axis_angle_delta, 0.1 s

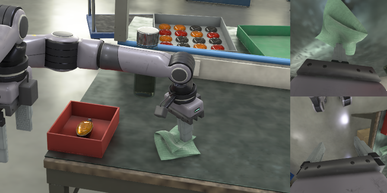R 339 37 978, 0 0 -100, 0 100 0, 94. L 621 453 781, 13 15 -98, -75 66 0, 0. Camera 668 -635 1441, -13 88 -45, 98 18 6

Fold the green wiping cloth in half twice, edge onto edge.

right position: 0.0 0.0 0.0
left position: 0.0 -1.4 -0.4; rotation: -0.10 0.17 -0.98 8.2; gripper: 0.0
